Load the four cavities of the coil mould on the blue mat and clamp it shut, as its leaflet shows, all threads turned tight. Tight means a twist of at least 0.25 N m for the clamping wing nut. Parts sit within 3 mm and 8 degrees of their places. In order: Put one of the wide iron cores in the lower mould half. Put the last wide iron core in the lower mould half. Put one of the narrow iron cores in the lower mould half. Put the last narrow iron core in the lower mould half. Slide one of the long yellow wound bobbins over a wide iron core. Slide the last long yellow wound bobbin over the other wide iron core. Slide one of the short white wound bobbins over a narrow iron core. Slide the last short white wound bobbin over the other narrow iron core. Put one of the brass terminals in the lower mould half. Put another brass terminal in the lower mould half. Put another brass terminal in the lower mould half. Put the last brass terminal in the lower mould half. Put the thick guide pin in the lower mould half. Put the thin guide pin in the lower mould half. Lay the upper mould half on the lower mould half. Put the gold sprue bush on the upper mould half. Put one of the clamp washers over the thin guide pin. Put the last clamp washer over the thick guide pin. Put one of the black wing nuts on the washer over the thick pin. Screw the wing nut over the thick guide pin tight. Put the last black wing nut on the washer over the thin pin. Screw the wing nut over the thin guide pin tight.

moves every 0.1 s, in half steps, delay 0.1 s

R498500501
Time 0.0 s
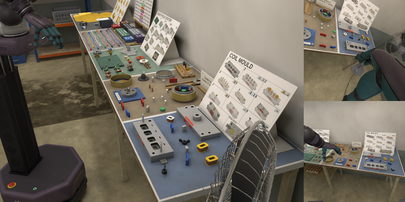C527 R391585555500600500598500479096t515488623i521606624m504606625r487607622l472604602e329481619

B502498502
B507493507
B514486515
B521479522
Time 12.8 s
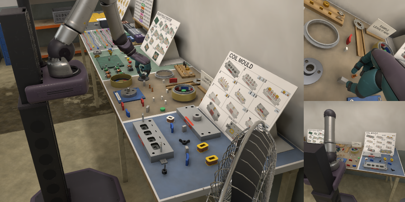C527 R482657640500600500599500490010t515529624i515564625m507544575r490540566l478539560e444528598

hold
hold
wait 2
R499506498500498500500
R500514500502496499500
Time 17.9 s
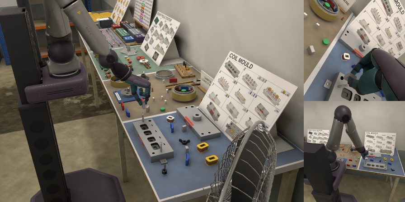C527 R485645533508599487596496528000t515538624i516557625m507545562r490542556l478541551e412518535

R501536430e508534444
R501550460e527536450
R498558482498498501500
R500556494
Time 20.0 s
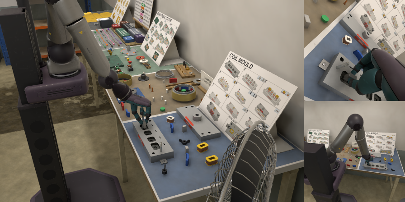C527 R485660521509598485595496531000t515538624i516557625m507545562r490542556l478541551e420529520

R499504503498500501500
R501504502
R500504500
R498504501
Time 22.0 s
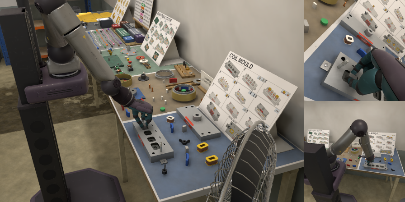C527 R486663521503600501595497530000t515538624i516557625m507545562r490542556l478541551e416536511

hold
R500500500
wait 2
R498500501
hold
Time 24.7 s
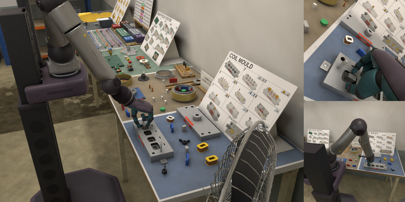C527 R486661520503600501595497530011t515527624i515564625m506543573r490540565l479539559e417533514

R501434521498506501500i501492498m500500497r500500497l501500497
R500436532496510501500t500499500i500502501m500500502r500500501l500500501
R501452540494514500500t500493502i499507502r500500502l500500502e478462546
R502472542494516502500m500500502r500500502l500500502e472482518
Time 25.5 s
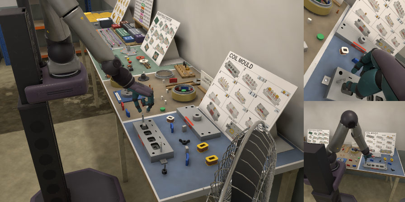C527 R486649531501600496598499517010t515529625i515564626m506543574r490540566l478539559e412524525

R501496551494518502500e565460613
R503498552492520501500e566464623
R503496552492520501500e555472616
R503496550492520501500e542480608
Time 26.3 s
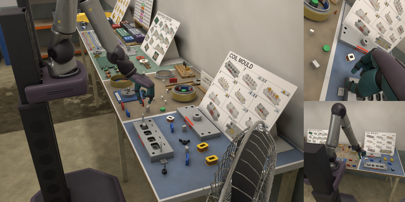C527 R487649548498599489600502496010t515529625i515564626m506543574r490540566l478539559e428516559

R501500563491524499500e515500611
R501504565490524501500e512506614
R502514571490526501500e517516623
R502526571489526500500
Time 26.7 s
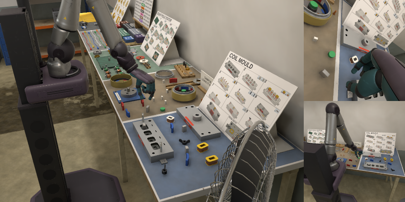C527 R488650558496599484598501482010t515529625i515564626m506543574r490540566l478539559e431516577

R501538557491522499500
R500546536
R499540515
R498530505
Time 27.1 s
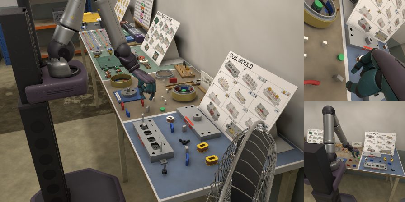C527 R488657566494598480596500473010t515529625i515564626m506543574r490540566l478539559e437522590

R498516501500502500500
hold
hold
hold
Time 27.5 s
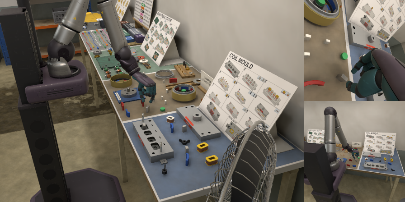C527 R488659566494598480596500472010t515529625i515564626m506543574r490540566l478539559e440523591

hold
hold
hold
R499500496
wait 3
R499490496
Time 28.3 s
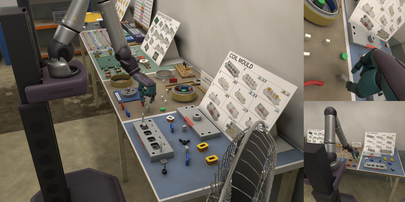C527 R488659566494598480596500472010t515529625i515564626m506543574r490540566l478539559e440523591

R499482496
R499484496500498500500
R496494495
R498506494
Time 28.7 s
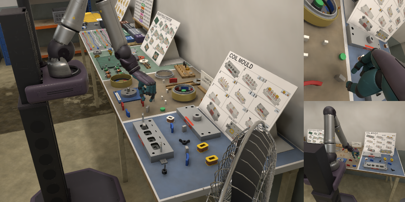C527 R488657566494598480596500472010t515529625i515564626m506543574r490540566l478539559e438522591

R499514496
R499512498
R497508499
hold
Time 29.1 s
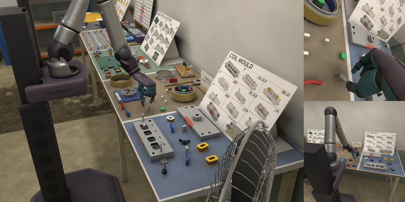C527 R488659565494598480596500473010t515529625i515564626m506543574r490540566l478539559e440523590

hold
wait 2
R499490498
R500482500502498499500
R499482503502496499500
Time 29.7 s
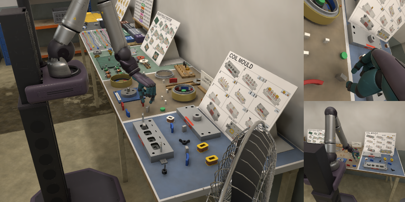C527 R488658565494598480596500473010t515529625i515564626m506543574r490540566l478539559e439523590

R499492504500494500500
R499506503500494500500
R501514502
R499514498
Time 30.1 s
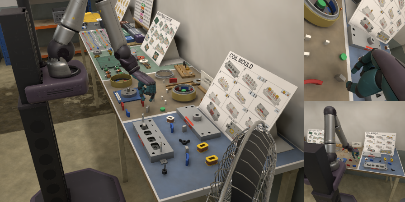C527 R488657566495598480597500475010t515529625i515564626m506543574r490540566l478539559e438522589

hold
R497502499
hold
hold
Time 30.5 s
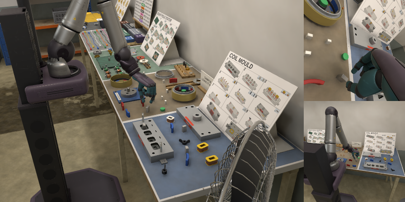C527 R488659566495598480597500476010t515529625i515564626m506543574r490540566l478539559e440523589

hold
R499490498
R499482496500502500500
R498484494499506498500
R497494492500510500500
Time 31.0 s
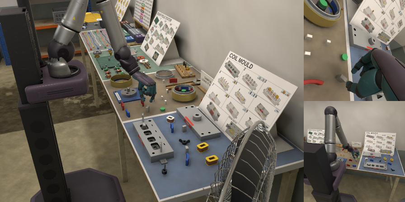C527 R488657566495598480597500476010t515529625i515564626m506543574r490540566l478539559e439522589

R498506494500510500500
R501514496
hold
R499508498
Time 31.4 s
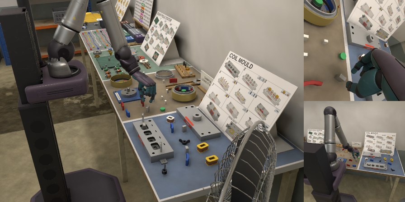C527 R488658565494598480596500471010t515529625i515564626m506543574r490540566l478539559e440523591

hold
hold
hold
R497490499
R497482499
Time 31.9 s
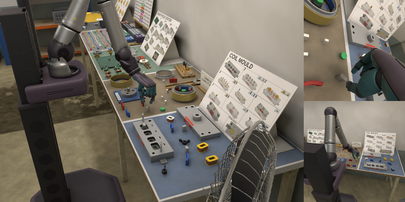C527 R488659565494598480596500471010t515529625i515564626m506543574r490540566l478539559e440524591

R497484499500498500500
R497494499500494500500
R499506498
R499514498
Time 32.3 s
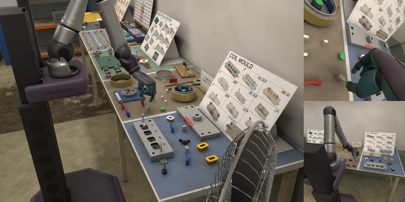C527 R488657565494598480596500472010t515529625i515564626m506543574r490540566l478539559e438522590

hold
R497508499
hold
R497500499
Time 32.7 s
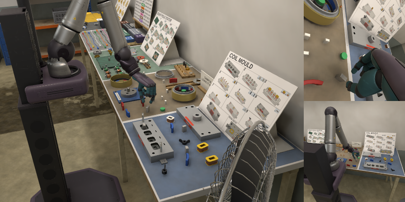C527 R488659565494598480596500473010t515529625i515564626m506543574r490540566l478539559e440523590

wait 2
R499506498500502500500
R499514498500504500500
R500528500500508500500
R499538503500510500500
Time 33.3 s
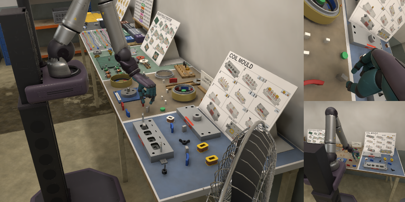C527 R488660565494598480596500472010t515529625i515564626m506543574r490540566l478539559e441524590

R499538503500510500500
R499532503500508500500
hold
hold
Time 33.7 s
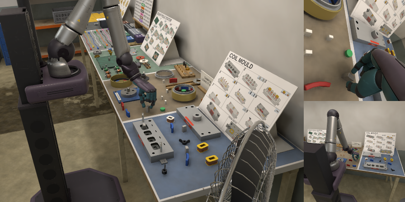C527 R488666566493598480594500467010t515529625i515564626m506543574r490540566l478539559e447529593

R499502498
hold
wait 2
Rt499506500i500495500
hold
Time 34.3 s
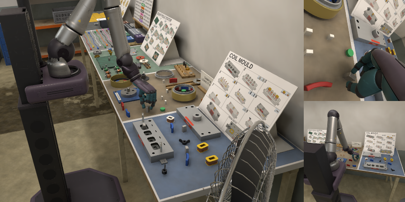C527 R488667566493598481594500467010t515529625i515564626m506543574r490540566l478539559e449530593

Rt500506500i501494500
Rt501505500i501494500
Rt501505500i501494500
Rt500501499i500498499
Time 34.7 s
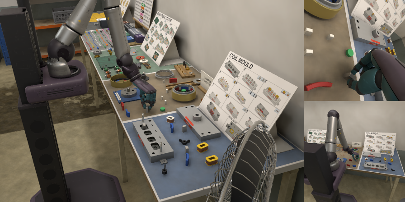C527 R488667566493598481594500467000t515535625i516558626m506543574r490540566l478539559e449530593

Rt500508497i501492497m500500499r500500499l501500499
Rt501514495i502486494m500500497r500500497l501500497
Rt502518493i503483493
Rt502517494m500500497r500500497
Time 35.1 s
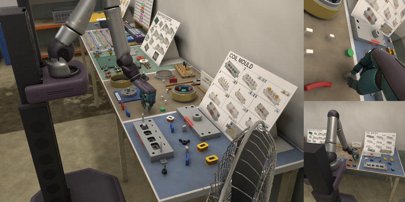C527 R488667566493598481594500467000t515536624i516557625m506543573r490540565l479539558e449530593

R499494498m500500497r500500497l501500498
R499484498m500500497l501501498
R499464498m500500497r500500497l500500498
R499440498m500500497r500500497l500500498
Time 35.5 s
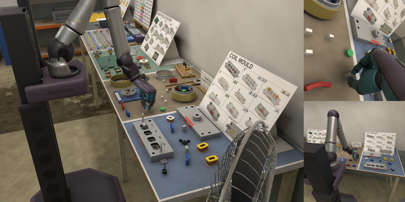C527 R488666566493598481594500466000t515537624i516557625m507544569r491540561l479540555e446528593

R498422488499498498500
R500416470499494498500m500500497r500501497l500501498
R506426443497486497500
R510448412495480498500
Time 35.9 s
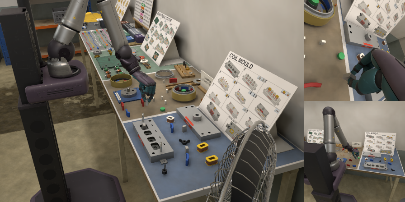C527 R488654563494598480595499468000t515537624i516557625m507544566r491541558l479540552e433520590

R513468390493474498500m500501498r499501499l500501499
R513484379492472496500e509490385
R513492379494472496500e513498392
R512498377492470496500r500501499e515506397
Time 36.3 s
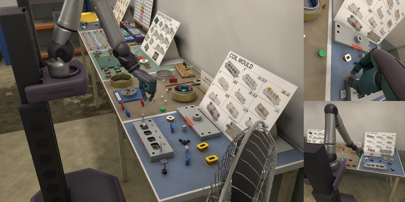C527 R491648546498597476598497482000t515537624i516557625m507545563r490542557l478541551e433517573

R511500373492468496500e509510391
R513500366490466497500
R513500356490466497500
R514500347490464497500
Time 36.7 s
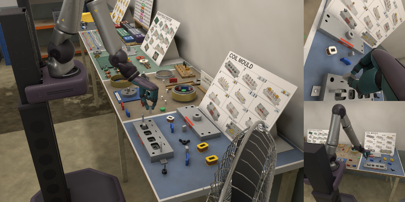C527 R493648528504596472600495497000t515537624i516557625m507545563r490542556l478541551e434519560

R514500340489462498500
R512502346489464500500
R510510363489468500500
R508520389491474499500
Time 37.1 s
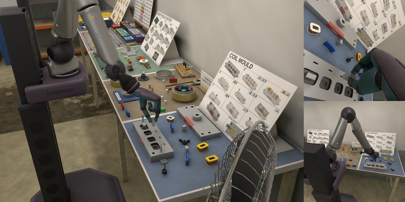C527 R496649500512594468598495520000t515537624i516557625m507545563r490542556l478541551e430525533

R504534427494482500500
R502544457496488499500
R500548481
R500544494
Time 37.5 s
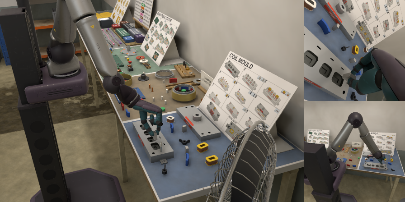C527 R497654487515593466595496530000t515537624i516557625m507545563r490542556l478541551e432532524

R499532498
R499522503
hold
hold
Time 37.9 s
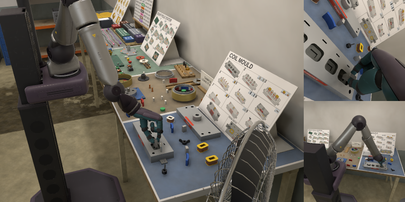C527 R497660487515593466595495530000t515537624i516557625m507545563r490542556l478541551e434534522

hold
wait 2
Rt503517494r500501500
hold
R497498503
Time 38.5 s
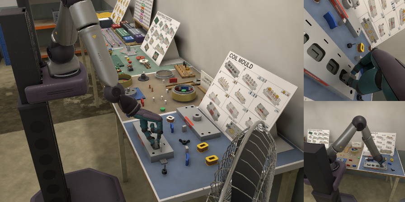C527 R497660487515593466595495530000t515537624i516557625m507545563r490543556l478541551e434535522

hold
hold
hold
hold
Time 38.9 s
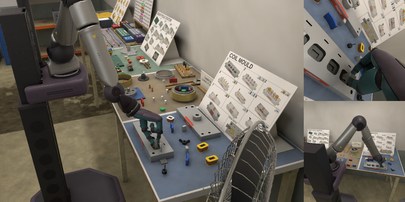C527 R497660487515593466595495530000t515537624i516557625m507545563r490543556l478541551e434535522

hold
R498500501503502501500
R500502500
R500504500503504503500
R500504500
hold
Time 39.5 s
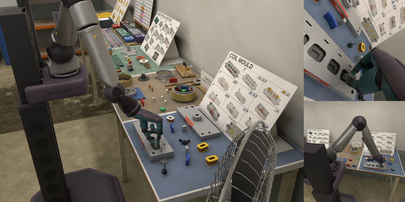C527 R497661487514593467596496529000t515537624i516557625m507545563r490543556l478541551e435535522

R498502501
R496502501
R497502503
R499502504
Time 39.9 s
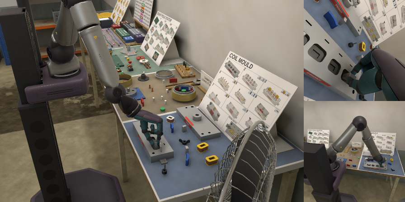C527 R497662487513593467596496529000t515537624i516557625m507545563r490543556l478541551e435535521

hold
R499500503503500501500
R499500498510500503500
R500500494517500507500
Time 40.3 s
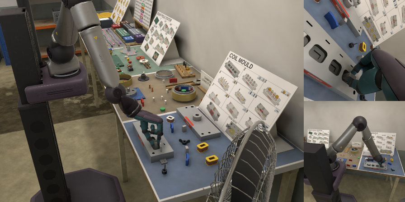C527 R497662487513594468596497529000t515537624i516557625m507545563r490543556l478541551e435536521

R501500491523500507500
R501502491524500509500
R500506494520500508500e509514490
R499508498
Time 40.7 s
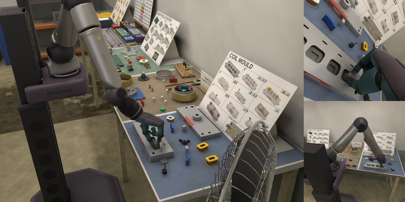C527 R497663486509597479596497528000t515537624i516557625m507545563r490543556l478541551e436537520

hold
R498504501
hold
hold
R498498501
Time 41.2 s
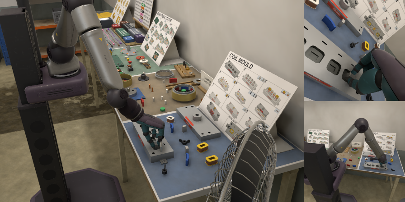C527 R497663486508598483596497528000t515537624i516557625m507545563r490543556l478541551e436538519

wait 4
Rt501508497i501492497
Rt499500500i500499500
Rt500498500i500502500
Rt500496500i500504500
R498500501t500492500i499507499m500500502r500499502l500499501
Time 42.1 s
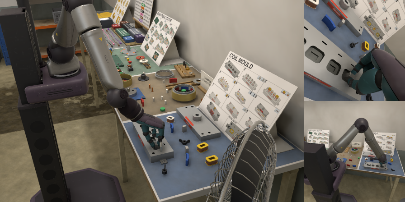C527 R497663486508598483596497528000t515537624i516559626m507545563r490543556l478541551e436538519

Rt500491501i499507500m500499505r500498504l501497503
Rt501489501i499508500m500499504r500499503l500498505
Rt501489502i499506501m500498505r500499506l500499503
Rt501489501m500498504l500500502
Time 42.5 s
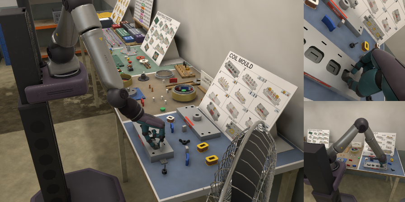C527 R498663486508598483596497528008t515532623i515566625m507544568r490541560l478539555e436538519

R496498501t501492501i500499500m500499504r500499505l501500502
R498488501i500497500r500500502
R498472501t501496501m500500502r500500502l500500502
R511460500502502499500t500501501m499501502l500500502
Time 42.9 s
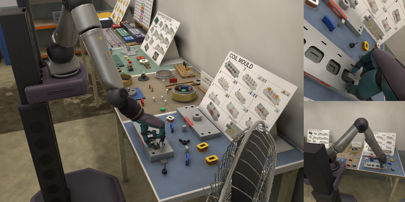C527 R497662486508598483596498528016t515523624i515566625m507542572r490540565l479539557e436537520

R529454498504504501500t500505500
R558464497510506503500t500506500
R591476494517508507500m500501501l500500501
R611490491520512508500
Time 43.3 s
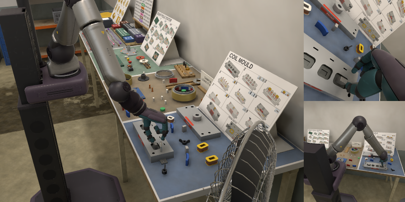C527 R501656486507599485596497526012t516527625i515565626m506543573r490541566l479539559e438535523

R619496490522512509500
R606502493520512508500e568560508
R583510495515510506500e553554501
R552516497
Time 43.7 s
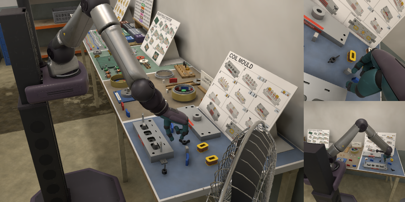C527 R520655484502600496598499520011t516529625i515565625m506543574r490541566l478539560e451544526

R527516499504504501500
R509514501
hold
hold
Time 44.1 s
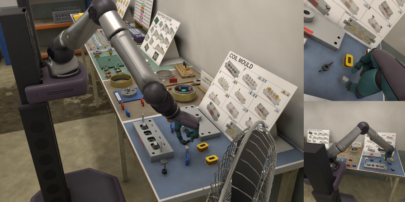C527 R527659484500600501599500517011t516529625i515565625m506543574r490541566l478539560e455550525

hold
hold
R498504501
R498512501
R496528501
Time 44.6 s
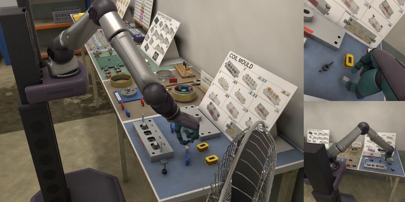C527 R527659484500600501599500517011t516529625i515565625m506543574r490541566l478539560e455550525

R496538501500498500500
R496538501
R496530501
R498516501
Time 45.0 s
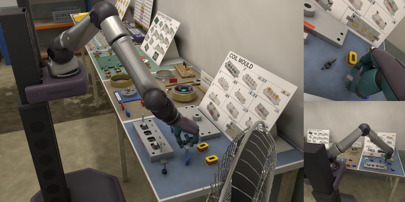C527 R526665484500600501598500518011t516529625i515565625m506543574r490541566l478539560e457553523

hold
hold
hold
Rt499506500i500495500
hold
